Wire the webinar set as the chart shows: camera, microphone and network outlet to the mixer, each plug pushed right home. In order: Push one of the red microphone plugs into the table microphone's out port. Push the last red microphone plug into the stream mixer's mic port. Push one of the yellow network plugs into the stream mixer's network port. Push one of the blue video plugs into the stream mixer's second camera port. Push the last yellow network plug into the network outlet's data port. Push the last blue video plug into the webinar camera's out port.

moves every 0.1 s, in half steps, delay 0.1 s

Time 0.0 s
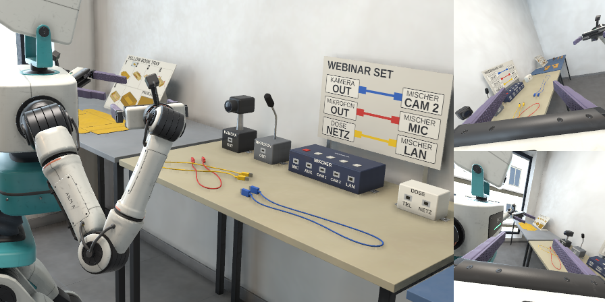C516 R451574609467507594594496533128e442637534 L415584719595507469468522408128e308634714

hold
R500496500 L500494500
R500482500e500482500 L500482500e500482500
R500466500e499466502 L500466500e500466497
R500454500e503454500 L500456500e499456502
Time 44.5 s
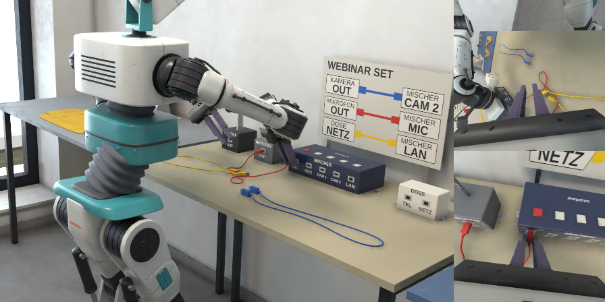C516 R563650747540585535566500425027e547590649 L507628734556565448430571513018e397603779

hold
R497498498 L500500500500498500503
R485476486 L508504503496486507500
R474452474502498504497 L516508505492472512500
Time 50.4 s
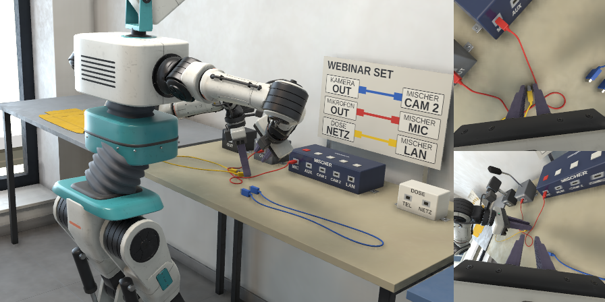C516 R532629699484559579557571459027e536562576 L524658737525597501503500400021e437609757

hold
hold
L500496500
L501478498498498499500
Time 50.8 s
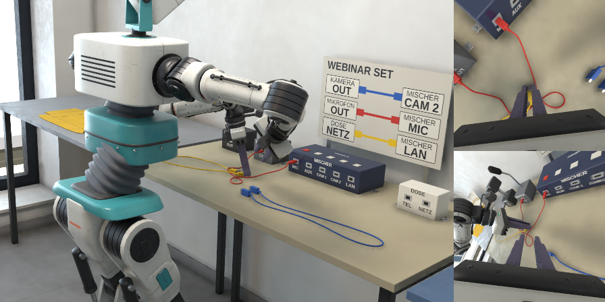C516 R532629699484559579557571459027e536562576 L524658737525597501503500400012e437609757

L500458496494494498500
L502458494489488495500
L503468492485482493500e490512496
L501478487480476490500
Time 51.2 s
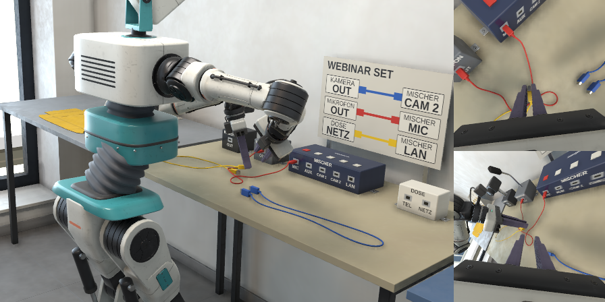C516 R532629699484559579557571459027e536562576 L524650736527596497510494401012e438608758

L504484483479474489500
L504488486477472488500
L504488486477472488500
L504486486477474488500
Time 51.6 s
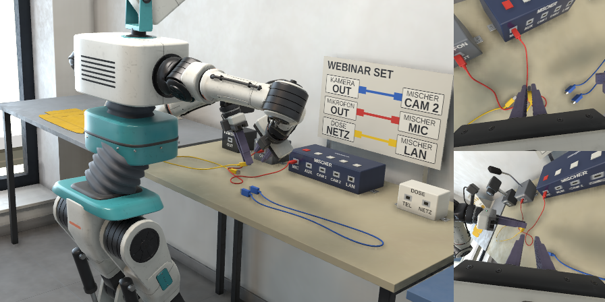C516 R532629699484559579557571459027e536562576 L525647733537592488529476407012e433613756

L504484486477474488500
L504486486477472488500
L504486486477472488500
L503486488479474489500
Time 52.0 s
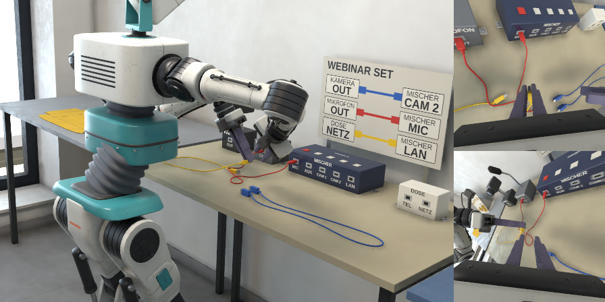C516 R532629699484559579557571459027e536562576 L526644729549585481544457421012e427619753

L505484489479474489500
L505484489477472488500
R496502502 L503484488477472488500
R482508521499498502500 L504486490479474489500
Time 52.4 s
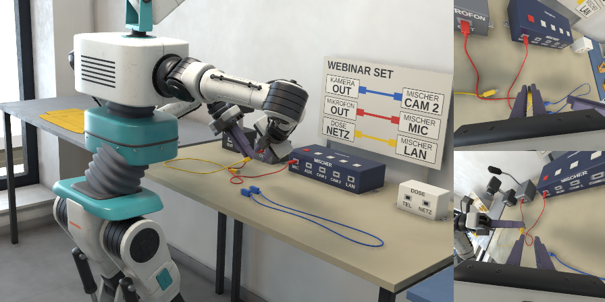C516 R532629699484559579557571459027e536562576 L527640727561577478554441440012e422624748

R466512542497498501500 L504488490480478490500
R461514553497498501500 L504490493487484491500
R463512550 L503492495492488495500
R481506530
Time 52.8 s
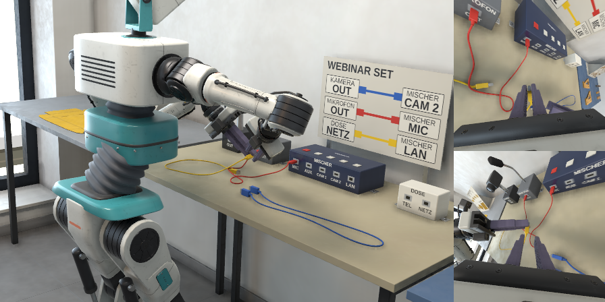C516 R525632709482560578557571459027e541571582 L528637725569569479557430457012e417629742

R494500510
hold
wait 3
R498502499
hold
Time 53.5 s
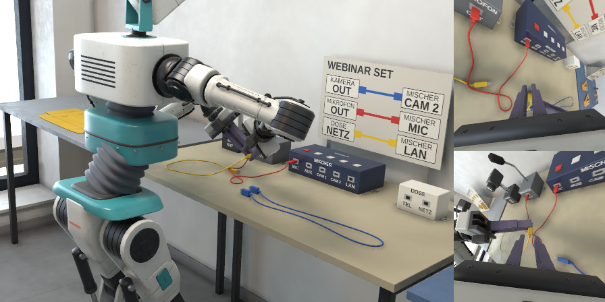C516 R523632711482560578557571459027e542575586 L528637725570569479558429459012e416629741

hold
hold
R499510513
R498520529
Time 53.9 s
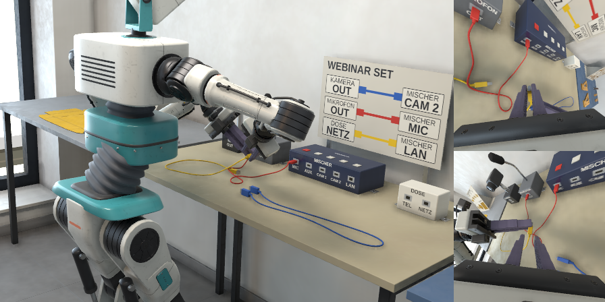C516 R523632711482560578557571459027e542575585 L528637725570569480558430459012e416629741

R498524537e513532539
R499524535498500499500
R500518526 L498500499
R499512516
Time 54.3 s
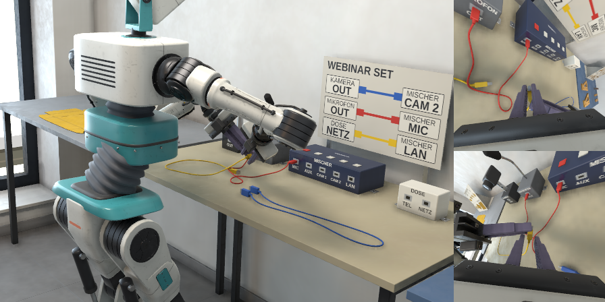C516 R522638719482560578558571459027e545582593 L528637725570569480558430458012e416629741

hold
hold
R500500500
R500500500500500500473
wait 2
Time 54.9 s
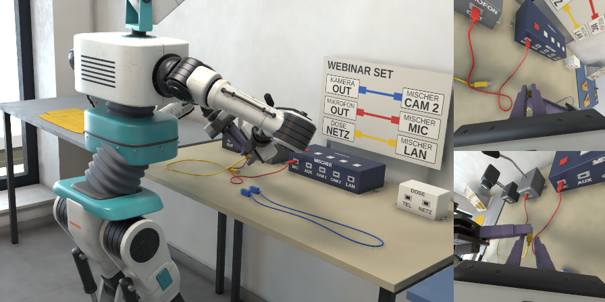C516 R522639720482560578558571459027e545584595 L527637725570569480558430459012e416629741

hold
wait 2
L500500500500500500515
L500500500500500500510
hold
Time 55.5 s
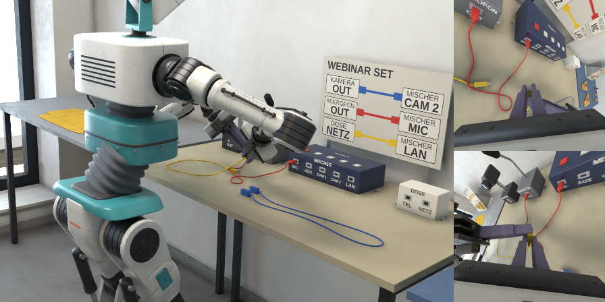C516 R522639720482560578558571459013e545584595 L528637725570569479558430459012e416629741

hold
hold
hold
L496496502e499502494
L485482509
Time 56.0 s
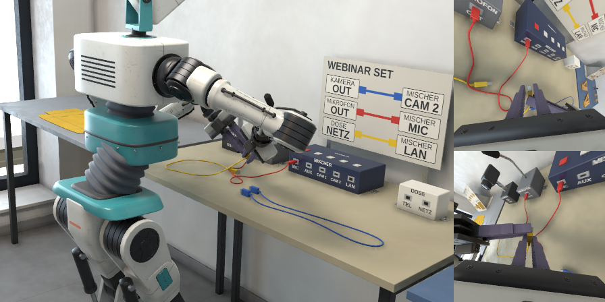C516 R522639720482560578558570459013e545584595 L528637725570569479558429459022e416629741

R507502497498500499500 L470468514
R542508482490504489500 L460460515
R581512466481508481500 L461460513
R597514460479510477500 L477474507
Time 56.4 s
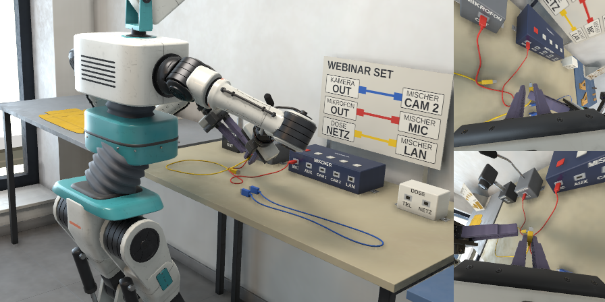C516 R526640719485563576560567456013e545582594 L521631727570569480557429459022e414629743

R601516458477510476500 L492492502
R601514458478510474500
R601514458476508475500
R601514458476510475500
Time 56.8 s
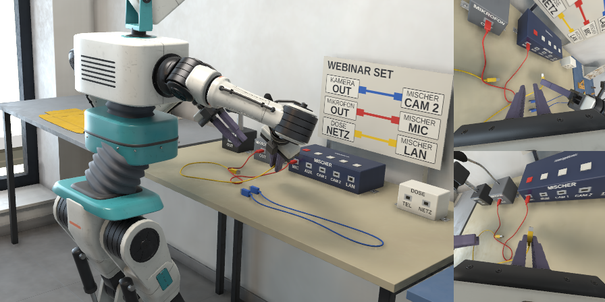C516 R548643709503576565566547442013e545578592 L518628728570569480557429459022e413629745

R599514457478510474500
R599512457478510474500
R598512458477510476500e509494513
R595512463479508477500
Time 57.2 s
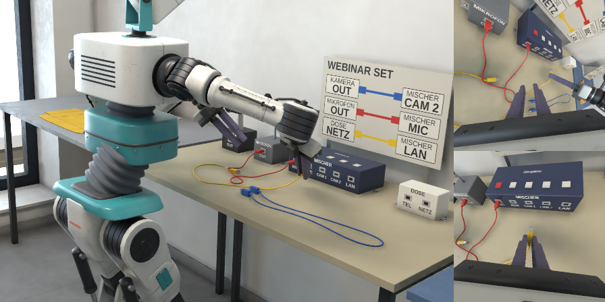C516 R571646700522584550569523431013e546577593 L518628728570569479558430458022e413629745

R590512470482508479500
R573514483486506484500
R556514498490504489500
R536510507
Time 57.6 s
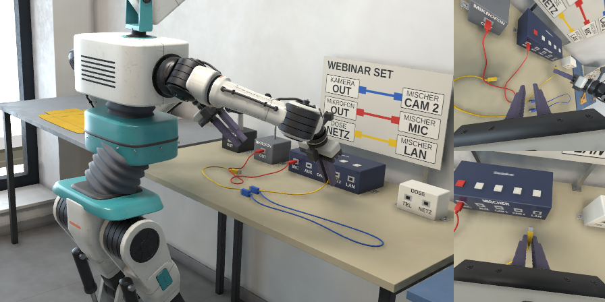C516 R590649693537585537567503426013e548578597 L518628728570569480558430458022e413629745

R521508511499502497500
R517504514
R518500516
R511498512
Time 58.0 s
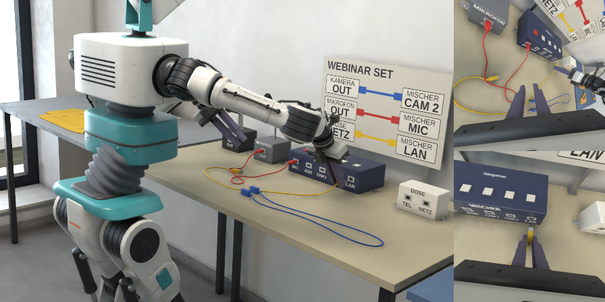C516 R596651695540585534566500425013e549580601 L518628728570569480558430458022e413629745

hold
R500500500
hold
hold
R506500506
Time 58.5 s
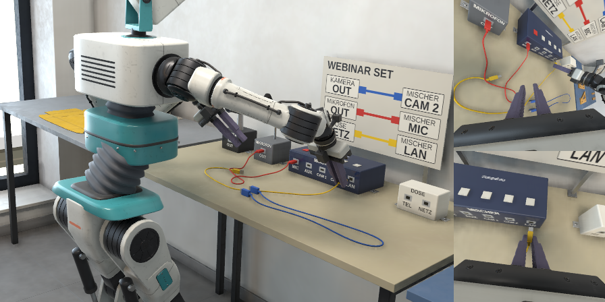C516 R598651697540585534566500425013e549581603 L518628728570569479557429458022e413629745

R510500511499498502500
R510500514
R508500510
R508500505
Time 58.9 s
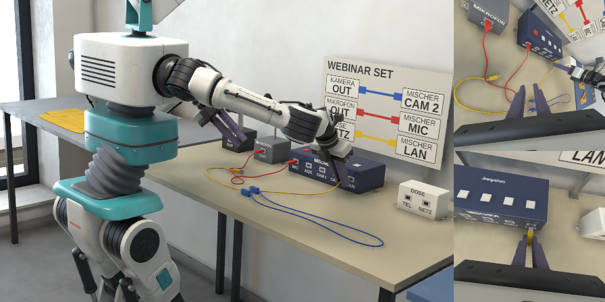C516 R599651699539586534566500425013e550581605 L518628728570569479558430458022e413629745

R508500505
R509500508
R511500509
R512500510
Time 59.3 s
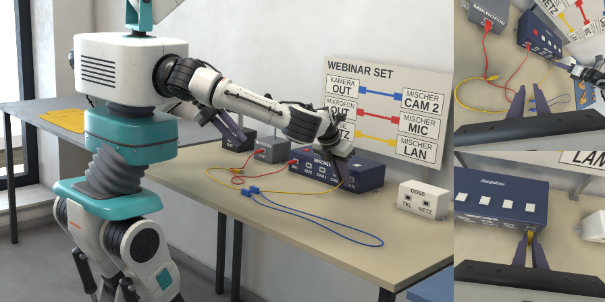C516 R601651700539586534566500425013e550582607 L518628728570569479557430458022e413629745

R514500511
R516500515
R518500516
R514500511
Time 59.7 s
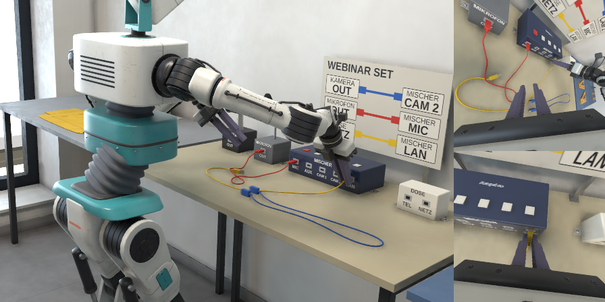C516 R603651702538586534566500425013e551582609 L518628728570569480557429458022e413629745

hold
hold
R508500505
R502500501502500497514
hold
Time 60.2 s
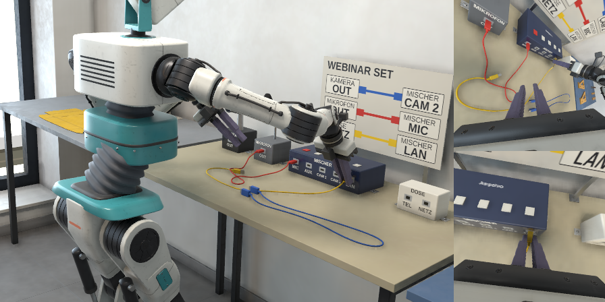C516 R603651702538586534566500425013e551582610 L518628728570569480557429458022e413629745

R502500501
hold
hold
hold
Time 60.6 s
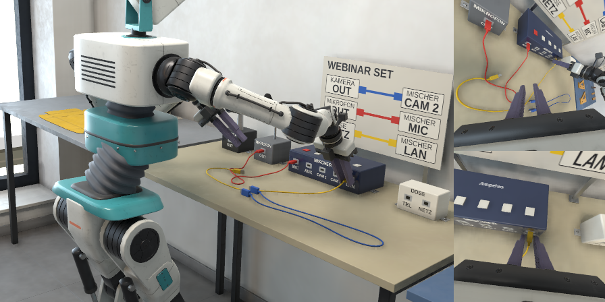C516 R603651702539586534566500425027e551582609 L518628728570569479558430459022e413629745

R497496498 L501500498501502498507
R483474489502500501500 L504502491507514497500
R470452481502498504507 L506508480514526497500
R459452483505492508500 L506508475519532496500
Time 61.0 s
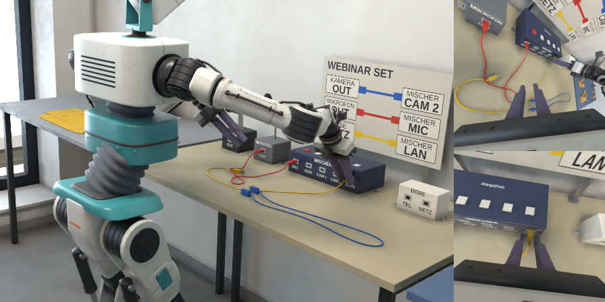C516 R601648701539586534566500425027e551581607 L519628727569569478555430454022e413628745

R447466490507488514500 L506506475519534496500
R437478498512482522500 L507508478518534497500
R430486502514478526500 L506508475518534495500
R427490503514476526500 L506508475518532495500
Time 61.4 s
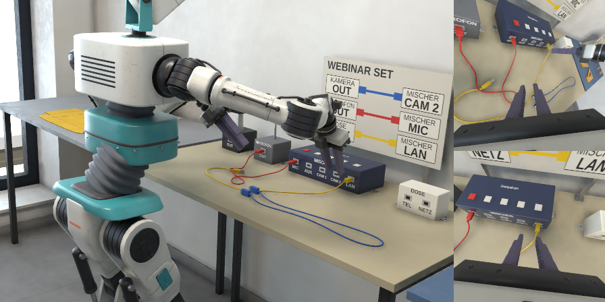C516 R590640698527586543572511432034e549576598 L520630722565570471538437433028e416625750

R427488503516476527500 L505508477518532495500
R426488505516476527500 L506508475519534496500
R427488503516476527500 L505508477518532497500
R426488500516476527500 L505508477517532496500
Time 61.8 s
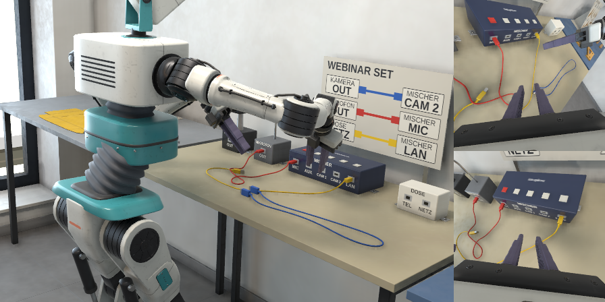C516 R573637699501583555579533448034e546574592 L522632717559573465517447417029e419622754

R428486501516476527500 L505510477518532495500
R428484501516476527500 L507508478519532496500e525486502
R426486500514476526500 L507508478518534497500
R429486500514478526500 L505508477517534496500
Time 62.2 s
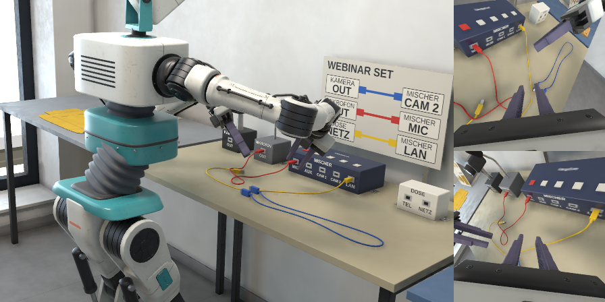C516 R557634699474574563577554468034e545574589 L523634712552576462494459409029e424619755

R438486501514480523500 L506508480518532495500
R455490500511484516500 L505508477518532495500
R472494499507490512500 L505508477519532496500
R487496499 L506510480519532496500
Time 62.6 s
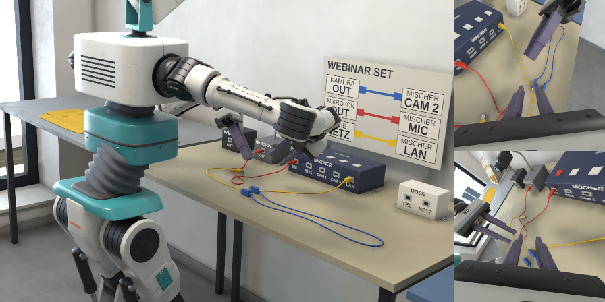C516 R544631699454562564571569485034e544576589 L524636707545580460469472409029e430614756

R496498500 L506510480517532496500
L506508480517532496500
L506508480519532496500
L506512480519532496500
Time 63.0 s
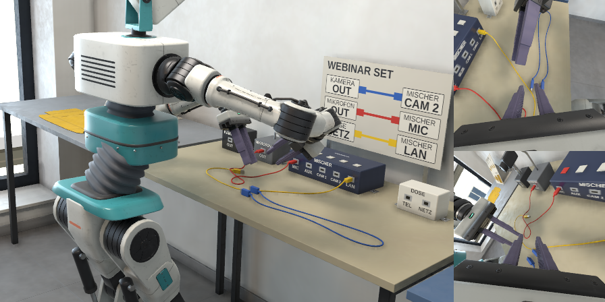C516 R542631699452560564570571487034e544576589 L525638702538584461446486417029e437610756

L504516483517530496500
L503524488511522498500
L503532492506514499500
L503528495503506499500
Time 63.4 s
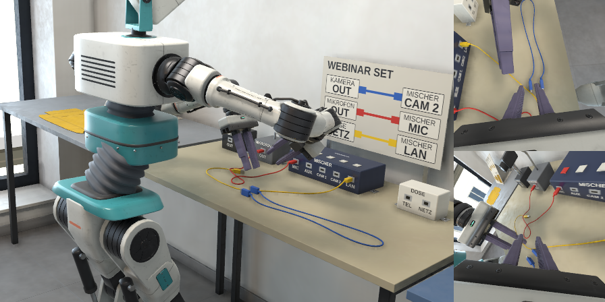C516 R542631699452560564570571487034e544576589 L526642698532588465429497430029e442606755

L501522498e495512492
L500512500
L500504500
L500500500
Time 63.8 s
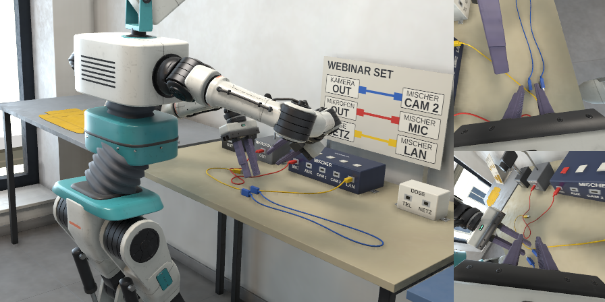C516 R542631699452560564570571487034e544576589 L527647698531588465427498432029e441608753

hold
L498504499
L498518499501500498500
L498534496502498497500
L499538497
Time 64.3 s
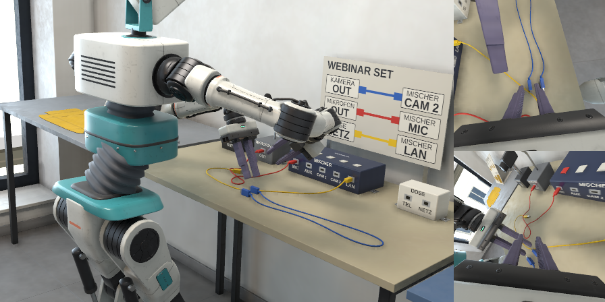C516 R542631699452560564570571487034e544576589 L527648697531588465427499432029e441609753

L498536499
L499526502
L500518500
hold
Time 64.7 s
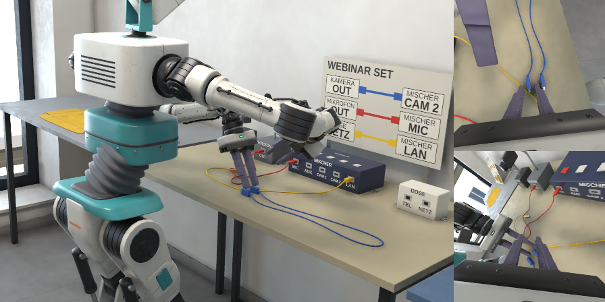C516 R542631699452560564570571487034e544576589 L526656697533588466428500431029e438611752

L500502500
L500500500501500498471
hold
L500500500
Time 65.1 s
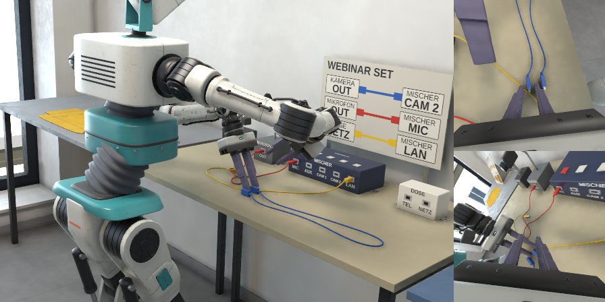C516 R542631699452560564570571487034e544576589 L526657697533588466428501431029e438612752

hold
hold
hold
L500496500
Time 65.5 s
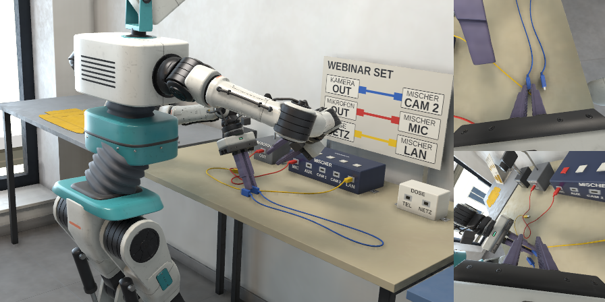C516 R542631699452560564570571487034e544576589 L526657697533588466428501431010e438612752

L501476503501502498500
L501456506502506497500
L504458512504514490500
L508470517504520483500
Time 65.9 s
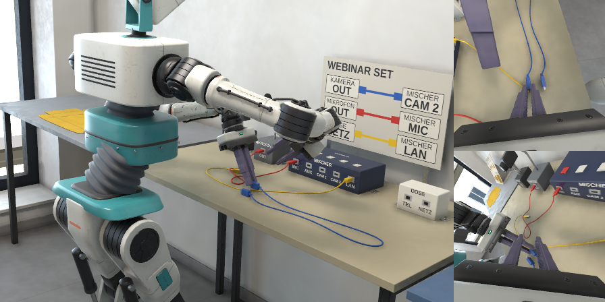C516 R542631699452560564570571487034e544576589 L526652698534588466426503432010e439610754

L509480520504524479500
L512484522508528477500
L512486522508528477500
L510488521506528475500e476502518
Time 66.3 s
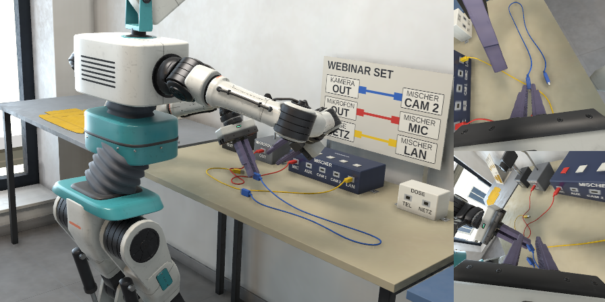C516 R542631699452560564570571487034e544576589 L529647702541584464417517447010e436608759

L509486523506528475500e475504517
Re502494501 L509486523506528475500
L509486523506528475500
R500500500 L509488523506528475500
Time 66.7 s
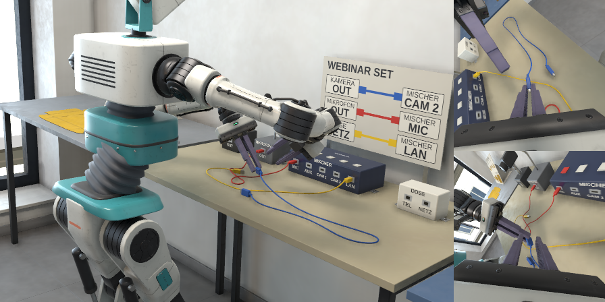C516 R542631699451560564569571487034e544576589 L531644707547577458413536468010e431608763

L509486523509528475500
L509486523509528475500
L508486521506528475500
L508486521506528475500
